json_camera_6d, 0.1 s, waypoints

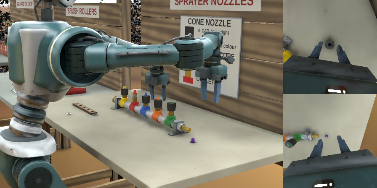R 248 14 1499, 0 98 22, 65 17 -74, 48. L 82 17 1999, 6 93 36, 93 8 -36, 48. Base. Camera 499, 0 -98 -21
{"right": {"position": [0.248, 0.014, 1.499], "rotation": [0.760, -0.143, 0.634, 0.650, 0.168, -0.741], "gripper": 0.048}, "left": {"position": [0.082, 0.017, 1.999], "rotation": [0.367, -0.360, 0.858, 0.928, 0.079, -0.364], "gripper": 0.048}, "base": [0.000, 0.000, 0.000]}

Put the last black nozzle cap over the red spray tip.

{"right": {"position": [0.248, 0.014, 1.499], "rotation": [0.760, -0.143, 0.634, 0.650, 0.168, -0.741], "gripper": 0.048}, "left": {"position": [0.083, 0.029, 2.001], "rotation": [0.370, -0.361, 0.856, 0.926, 0.076, -0.369], "gripper": 0.048}, "base": [0.000, 0.000, -0.001]}
